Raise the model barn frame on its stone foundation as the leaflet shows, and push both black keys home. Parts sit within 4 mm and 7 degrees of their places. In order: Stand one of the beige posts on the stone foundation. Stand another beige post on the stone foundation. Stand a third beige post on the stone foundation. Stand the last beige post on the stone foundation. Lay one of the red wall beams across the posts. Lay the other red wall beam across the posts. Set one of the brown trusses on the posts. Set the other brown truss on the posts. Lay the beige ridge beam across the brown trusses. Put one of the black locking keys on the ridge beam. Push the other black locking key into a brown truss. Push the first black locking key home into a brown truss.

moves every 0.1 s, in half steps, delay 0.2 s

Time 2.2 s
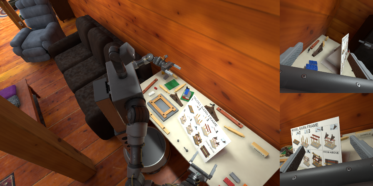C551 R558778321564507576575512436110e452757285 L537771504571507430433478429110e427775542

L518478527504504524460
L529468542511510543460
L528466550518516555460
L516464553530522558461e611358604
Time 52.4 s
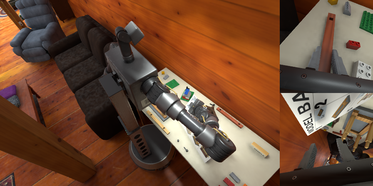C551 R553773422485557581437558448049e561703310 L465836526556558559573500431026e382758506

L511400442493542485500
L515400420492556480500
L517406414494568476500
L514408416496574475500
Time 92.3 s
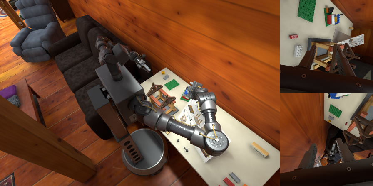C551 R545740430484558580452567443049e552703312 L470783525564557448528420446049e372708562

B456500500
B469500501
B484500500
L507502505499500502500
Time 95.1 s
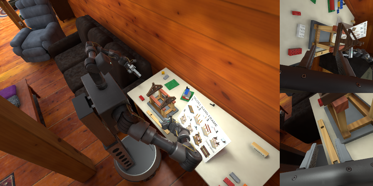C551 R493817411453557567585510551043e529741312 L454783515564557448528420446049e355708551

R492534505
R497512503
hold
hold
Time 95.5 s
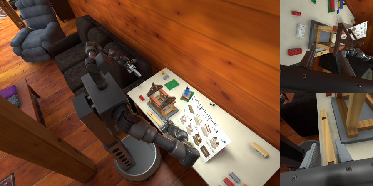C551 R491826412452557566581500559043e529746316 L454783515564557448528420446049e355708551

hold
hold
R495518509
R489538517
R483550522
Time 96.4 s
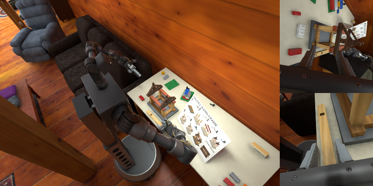C551 R487836416452557566581500559043e526754323 L454783515564557448528420446049e355708551

hold
hold
R500500500500500500460
R500500500502500501460
R500500500502500501460
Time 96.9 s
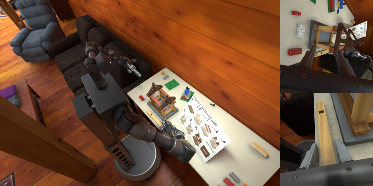C551 R487838417452558566581500559043e526755324 L454783515564557448528420446049e355708551

R500500500500500500464
hold
hold
hold
hold
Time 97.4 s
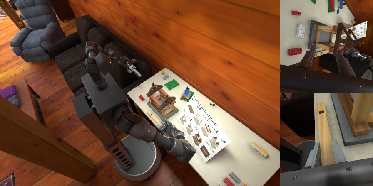C551 R487838417452557566581500559028e526755324 L454783515564557448528420446049e355708551

R500476500
R500450500
R499414502
R496392505
R497372509501500503500
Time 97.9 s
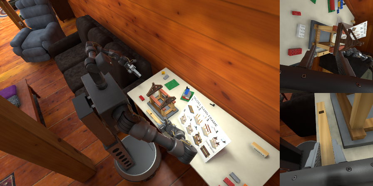C551 R487829417452558566581500559028e528751321 L454783515564557448528420446049e355708551

R495368513500502504500e530436483
R497364520500502504500
R497366525500502504500
R500368534
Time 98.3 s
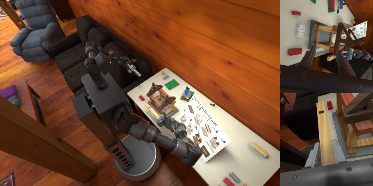C551 R486803420452557567582501558028e534738317 L454783515564557448528420446049e355709551

R507372543501502503500
R515386563
R525402582e540442577
R536416599501500498500e538444593
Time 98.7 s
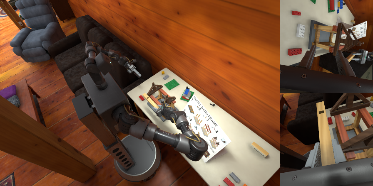C551 R488777428452556568583502556028e540727323 L453783515564557448528420446049e355709551

R544430604
R550440600501502496500
R553454586
R535492549501500496500
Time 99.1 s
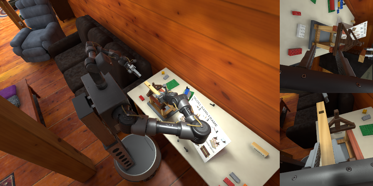C551 R496762449453557567582501557028e546716342 L454783516564557448528420446049e355709551

R515528518
R502532501
hold
hold
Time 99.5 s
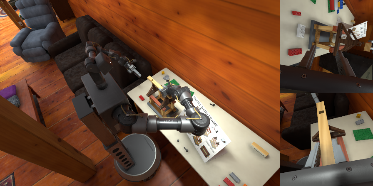C551 R500764456454557568582500557028e547717348 L454783515564557448528420446049e355709551

hold
hold
R501508498
R501514496501502503500
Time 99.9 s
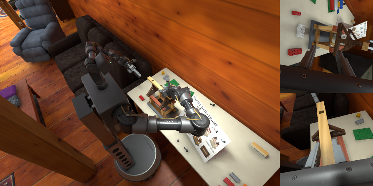C551 R500764455454557568582499557028e547717347 L453783515564557448528420446049e355708551

R501516498
R501514498
R498518499
R498522499
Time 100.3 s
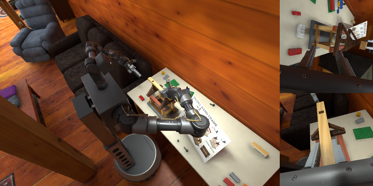C551 R501767455454557568583500556028e546720347 L454783515564557448528420446049e355708551

R500524500
R500524500
R500524500
R500522500
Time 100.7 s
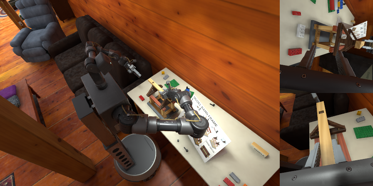C551 R501772455454557568583500556028e545723347 L454783515564557448528420446049e355708551

R500516500
R500510500
hold
hold
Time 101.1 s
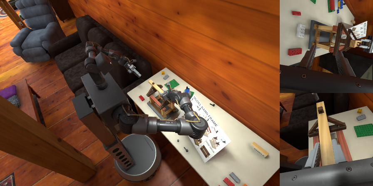C551 R501775455454557568583500556028e545725347 L454783515564557448528420446049e355708551

R500504500500500500527
hold
hold
hold
hold
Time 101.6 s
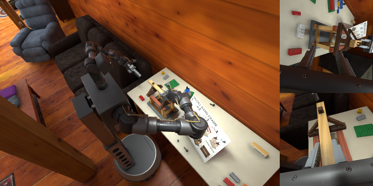C551 R501776455454557568583500556043e545725347 L453783515564557448528420446049e355709551

hold
R502488494
R507470486
R518448470492506504500e510450474
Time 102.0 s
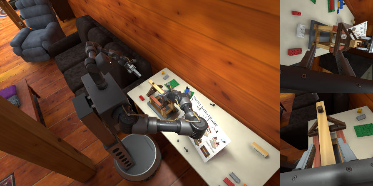C551 R500776455454557568583500556055e545725347 L454783515564557448528420446049e355709551

R526432448479516509500
R532434425466528517486
R534450402453540523500
R535470389445548527500
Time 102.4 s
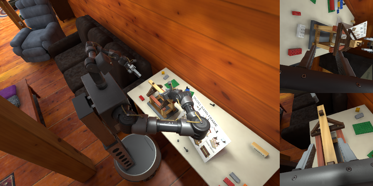C551 R505764448457561566587508549055e547713338 L454783515564557448528420446049e355708551

R537484390444554524500
R535498396444558520500
R531510400443560515500e492446471
R529522406445562511500
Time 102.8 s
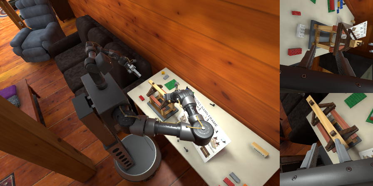C551 R512759426466576555593535509041e545701326 L454783515564557448528420446049e355708551

R528532412446564508500
R528540419447566504500
R526548424451566499500
R525554428453568493500e507470545
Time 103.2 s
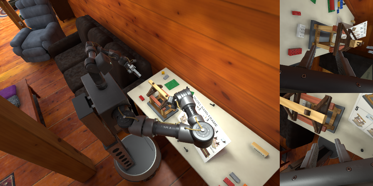C551 R518763408480591535582535456041e544694324 L453783515564557448528420446049e355709551

R522556436456568488500e510452566
R521558439457570484500e510446583
R521560439458570480500e509464595
R522558442462570475500e506482603
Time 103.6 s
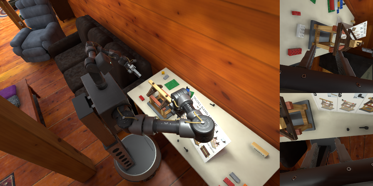C551 R523774394496599511552511415041e546686335 L454783515564557448528420446049e355708551

R522560442466570470500e508502605
R519564443470570467500e503514612
R519562443473568464500e498534608
R517566444477568459500e496558597
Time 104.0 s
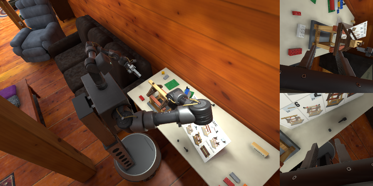C551 R527787382512598483504482402041e547686356 L454783515564557448528420446049e355708551

R517570444480568456500e489562598
R517576442484566451500e485576591
R520580439487564448500e480596571
R519586437490560447500e477614549
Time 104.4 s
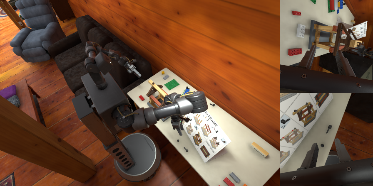C551 R531800370525588459453474416041e545698375 L454783515564557448528420446049e355708551

R519590437493554450500e475618527
R516584446496542460500e478610502
R511566464499524474500
R507544481500512487500
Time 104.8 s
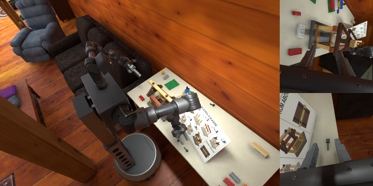C551 R535818358533574441418493444041e541721381 L454783515564557448528420446049e355708551

R502520494
hold
hold
hold
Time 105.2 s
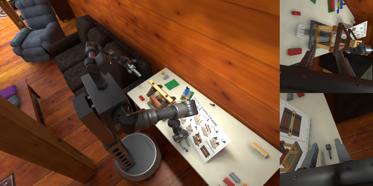C551 R536826354534571438413500451041e539727380 L454783515564557448528420446049e355708551

R505520491501500498500
R510540485e494534483
R511550481e491544478
R511546483500498500500e492538480
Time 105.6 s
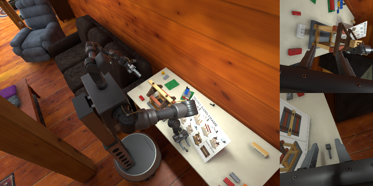C551 R537828353535571439413500451041e539730378 L453783515564557448528420446049e355708551

R508538484
R506528489
R504516495
R501506498
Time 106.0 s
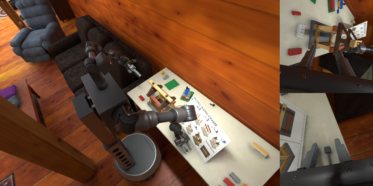C551 R539837350535570438413500450041e537736375 L454783515564557448528420446049e355709551

hold
R500498500500500500460
R500500500
hold
hold
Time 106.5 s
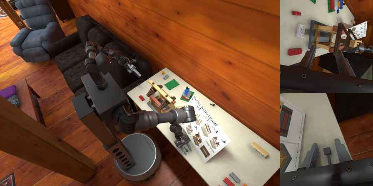C551 R539839349536570439413500450041e537737375 L454783515564557448528420446049e355709551

hold
hold
hold
hold
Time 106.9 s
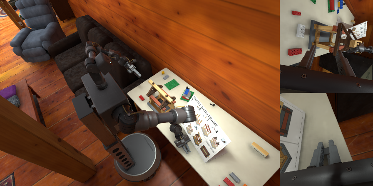C551 R539839349536570439413500450013e537737375 L454783515564557448528420446049e355709551

R500478500
R497456503501498503500
R486432520503490510500
R473418539501480520500e520426514
R459416564502470529500e514408544
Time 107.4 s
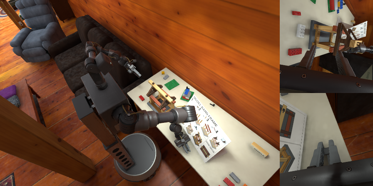C551 R538833350535572440414500449013e540731374 L454783515564557448528420446049e355709551

R447420580505462534500e502412556
R439428588508454537500e500418547
R437430594509446540500
R438432597512438541500
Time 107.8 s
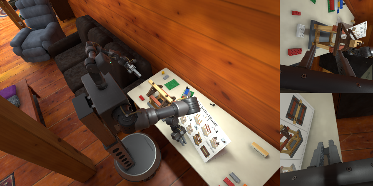C551 R529816364533580450429486431013e542713383 L453783515564557448528420446049e355709551

R441436595514434537500
R443438596516432536500
R445440597518430532500
R450442594521428529500
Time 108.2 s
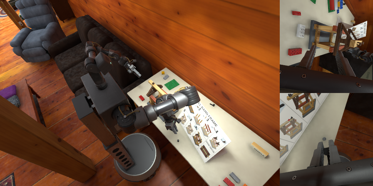C551 R517802383527592471471479407013e541698388 L454783515564557448528420446049e355708551

R454446594523426525500e503448480
R457448593524426522500e505456474
R458448595527426519500e509466465
R462450597529426515500e514488456
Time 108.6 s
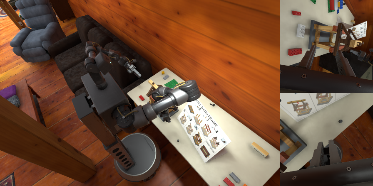C551 R507791402517598496525492403013e541687385 L454783515564557448528420446049e355708551

R464452597530426511500e517506455
R469452601530426507500
R471454607532426506500
R469456612533426502500
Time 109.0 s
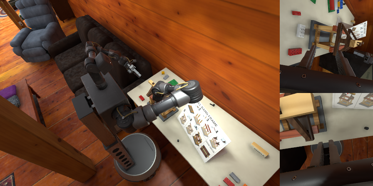C551 R499780422503598521570513429013e543686378 L453783515564557448528420446049e355708551

R468458614537428499500
R464460619538430495500e501530509
R463462623539430493500e495528524
R458466625538434491500e488528543
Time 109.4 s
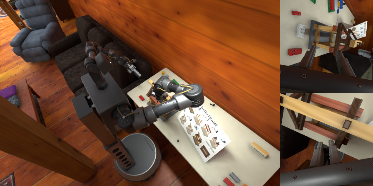C551 R492771445487591540594524477013e544691377 L454783515564557448528420446049e355708551

R455470626538438489500e482528555
R453476626536444488500
R452480623534450489500
R453494615529460490500
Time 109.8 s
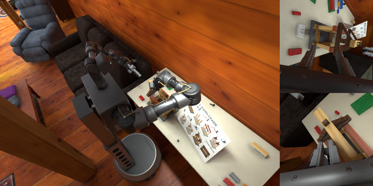C551 R484764470471580553595516528013e541696388 L454783515564557448528420446049e355709551

R458508602525466490500
R474528563517480494500
R491542524510492497500
R499534502
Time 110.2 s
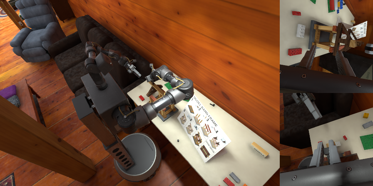C551 R475763492461572558584501555013e534702400 L453783515564557448528420446049e355709551

R501514496500500500500
hold
hold
R499502502
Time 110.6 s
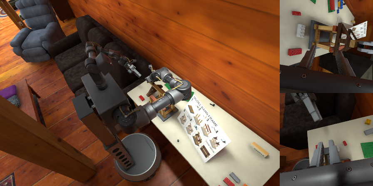C551 R474769493460570559583500556013e534706401 L454783515564557448528420446049e355709551

R503506499
R507512494
R507512492
R507506492
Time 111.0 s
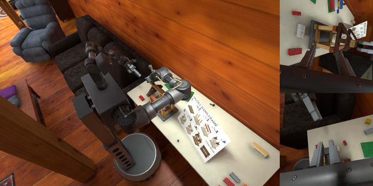C551 R474769493460571559583500556013e534706400 L453783515564557448528420446049e355709551

R505502493
R505502493
R503502493
R505500493
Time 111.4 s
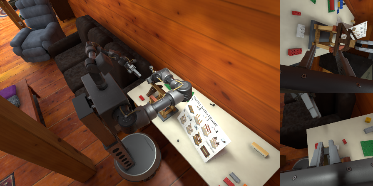C551 R476771492460571559583500556013e535707399 L454783515564557448528420446049e355709551

hold
hold
hold
R500500500500498500528
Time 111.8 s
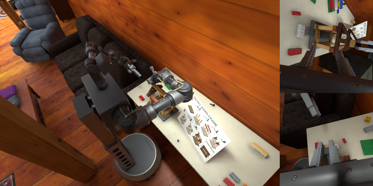C551 R476771491460571559583500556013e536707398 L454783515564557448528420446049e355709551

hold
R501500498500500500500
hold
hold
hold
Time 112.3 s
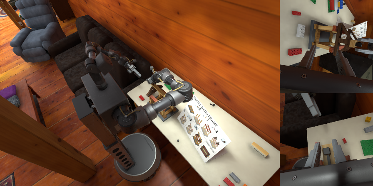C551 R476771491460571558582500557041e536707398 L454783515564557448528420446049e355709551

R501496498
R505482493
R509462486
R520442469500502500500e520452469
R532432450501506503500e531448441
